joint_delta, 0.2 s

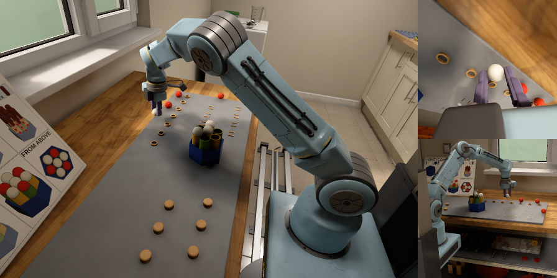R joints 4 49 -37 78 10 73 -118, 613 -250 53, 0 -1 -100, 79 -61 1, 27. Torso joints 430. Base. Camera 291 450 495, 15 -80 -59, -97 -24 8

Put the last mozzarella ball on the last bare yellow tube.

R453443468594509471568499 B500500500
